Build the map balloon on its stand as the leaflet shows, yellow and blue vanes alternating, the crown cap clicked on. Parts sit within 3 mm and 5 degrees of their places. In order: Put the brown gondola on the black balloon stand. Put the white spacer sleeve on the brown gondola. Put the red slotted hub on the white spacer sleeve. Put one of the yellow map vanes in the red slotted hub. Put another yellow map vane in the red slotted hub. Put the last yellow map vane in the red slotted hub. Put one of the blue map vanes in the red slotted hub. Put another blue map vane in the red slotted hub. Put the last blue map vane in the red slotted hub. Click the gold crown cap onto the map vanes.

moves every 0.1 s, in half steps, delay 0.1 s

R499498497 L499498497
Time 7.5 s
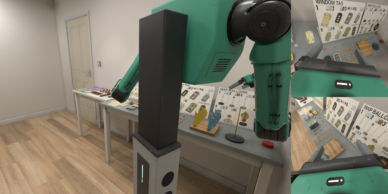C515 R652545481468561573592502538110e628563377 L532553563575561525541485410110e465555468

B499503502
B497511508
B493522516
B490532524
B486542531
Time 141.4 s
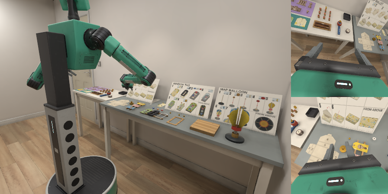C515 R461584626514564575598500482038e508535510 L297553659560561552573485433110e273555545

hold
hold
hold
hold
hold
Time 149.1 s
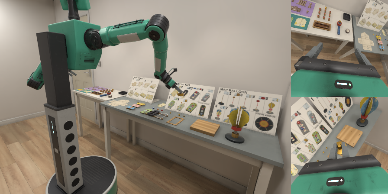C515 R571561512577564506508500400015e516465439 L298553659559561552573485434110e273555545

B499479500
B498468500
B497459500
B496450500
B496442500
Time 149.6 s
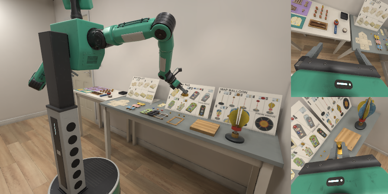C515 R580561505577564506508500400015e526465432 L307553652560561552573485433110e283555538

B496436500
B496434500
B495431500
R499498497 B495432500
B495433500
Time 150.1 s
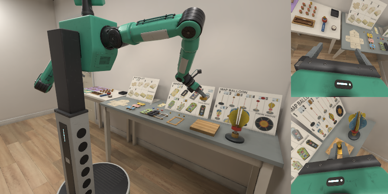C515 R607561484577564506508500400015e553465412 L335553632559561552573485433110e309555518

B496437500
B496442500
B497451500
B498460500
B498469500
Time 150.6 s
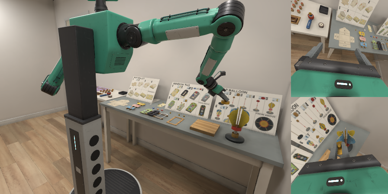C515 R633562465576564506508500400015e578465393 L361552612559561552573486434110e335555499

B498479500
hold
hold
hold
hold
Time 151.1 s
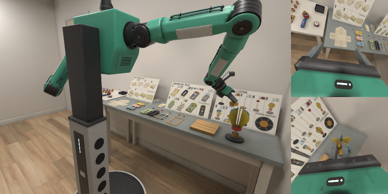C515 R640561459577564506508500400015e586465387 L368552607559561552573486434110e342555494

hold
hold
hold
hold
hold
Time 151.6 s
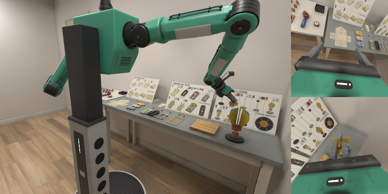C515 R640561460577564506508500400015e586465387 L368553607559561552573486433110e342555493

hold
hold
hold
hold
hold
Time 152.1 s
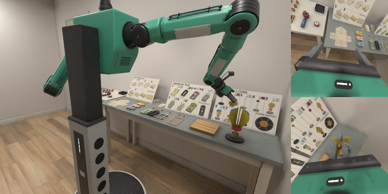C515 R640561460577564506508500400015e586465387 L367553607559561552573485434110e342555493

R517498498
R538500498
R551502499
R553502500
R537508500
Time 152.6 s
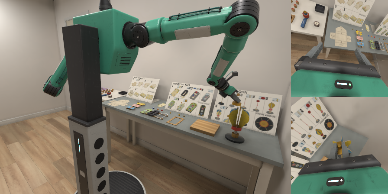C515 R647562460577564506508500400015e586466388 L367553607559561552573485434110e342555493

R517514498
R504512498
R498508499
R496508500
R497510498
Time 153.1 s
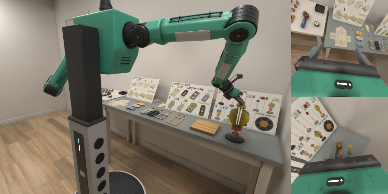C515 R653565460577564506508500400015e587470389 L367553607559561552573485434110e342555493

R498508499
R498506499
hold
hold
hold
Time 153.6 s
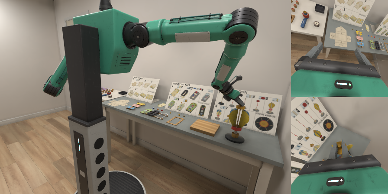C515 R653567460577564506508500400015e587472389 L367553607559561552573485434110e342555493

R497502498
R497506498
R496510500
R496510500
R497510498
R497514498
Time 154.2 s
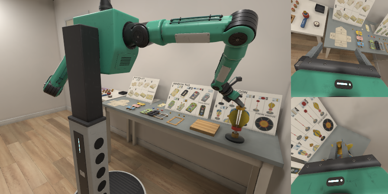C515 R653569460577563506508500400015e587473390 L367553607559561552573485434110e342555493

hold
hold
R496504500
R496498500
R496496500
R496494500
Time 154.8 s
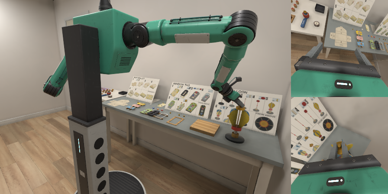C515 R653569460577563506508500400015e587474390 L367553607559561552573485434110e342555493

hold
hold
hold
R496494500500500500519
hold
hold
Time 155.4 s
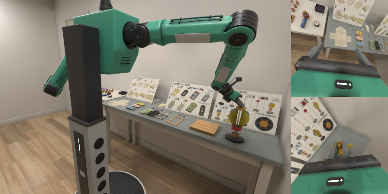C515 R653569460577564506508500400029e587473390 L367553607559561552573486434110e342555493

hold
R489488499
R473474499
R454454497
R437436494
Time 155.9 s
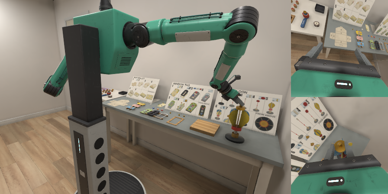C515 R649565460577564506508500400034e587471389 L368553607559561552573486434110e342555493

R428426493
R426428492
R437438494
R454454497
R471472498
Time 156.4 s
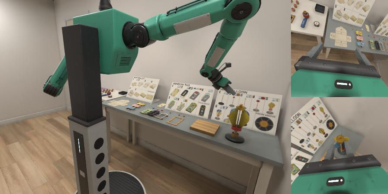C515 R632548458577564506508500400034e583453385 L367553607559561552573485434110e342555493

hold
hold
R500498500
hold
hold
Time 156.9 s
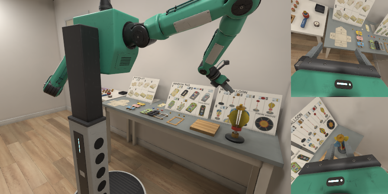C515 R630546458577564506508500400034e581450385 L367553607559561552573485434110e342555493

hold
hold
hold
hold
hold
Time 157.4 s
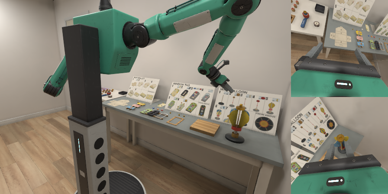C515 R630546458577564506508500400034e581450385 L367553607559561552573485434110e342555493

hold
hold
hold
hold
hold
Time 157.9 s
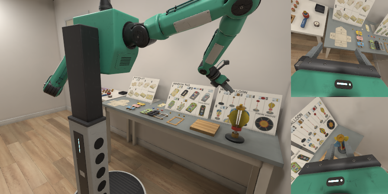C515 R630546458577564506508500400034e581450385 L367553607559561552573485434110e342555493

done
